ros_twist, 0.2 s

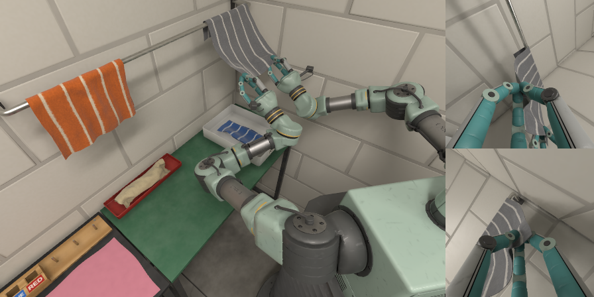R 747 73 1190, 80 40 44, 39 20 -90, 0, tips 0 -9 147, 3 4 146, -6 3 148. L 614 213 1203, 78 45 44, -38 -23 90, 0, tips 0 7 148, 5 -5 147, -4 -7 148. Base. Camera -111 388 1625, 69 -9 -72, -15 -99 -3

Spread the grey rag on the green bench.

right_twist: {linear: {x: 0.002, y: -0.003, z: -0.002}, angular: {x: 0.00, y: 0.00, z: 0.00}}
right_gripper: {position: 0.050}
right_thumb: {thumb_x: 0.000, thumb_y: 0.000, thumb_z: 0.000}
right_index: {index_x: 0.000, index_y: 0.000, index_z: 0.000}
right_middle: {middle_x: 0.000, middle_y: 0.000, middle_z: 0.000}
left_twist: {linear: {x: 0.004, y: -0.003, z: -0.001}, angular: {x: 0.00, y: 0.00, z: 0.00}}
left_gripper: {position: 0.053}
left_thumb: {thumb_x: 0.000, thumb_y: 0.000, thumb_z: 0.000}
left_index: {index_x: 0.000, index_y: 0.000, index_z: 0.000}
left_middle: {middle_x: 0.000, middle_y: 0.000, middle_z: 0.000}
cmd_vel: {linear: {x: -0.163, y: -0.160}, angular: {z: 0.00}}
